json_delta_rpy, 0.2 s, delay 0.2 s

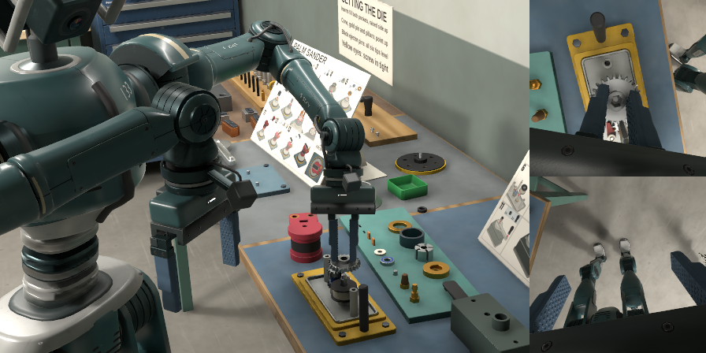R 392 -139 326, 0 0 -100, 0 -100 0, 110. L 335 329 116, 14 -31 -94, -91 -41 0, 21. Base. Camera 960 -843 832, -51 77 -39, 84 53 -6

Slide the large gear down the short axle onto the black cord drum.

{"left": {"position": {"x": -0.4, "y": 0.2, "z": -3.1}, "grip": 0.00}}
